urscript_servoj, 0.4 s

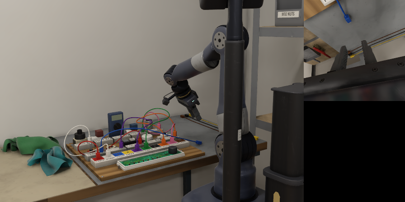R joints 1 10 102 -33 72 -67, 389 -122 136, -2 -51 -86, 97 -21 10, 34. Torso joints 424. Base. Camera -724 911 547, 79 -57 -22, -59 -81 -3
servoj([0.0239, 0.1721, 1.7771, -0.5684, 1.2562, -1.1609])
rq_move(177)
set_torso([0.424])
set_base([0.000, 0.000, 0.0000])

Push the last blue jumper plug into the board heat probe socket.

servoj([0.0401, 0.3042, 1.9073, -0.6966, 1.0496, -1.1737])
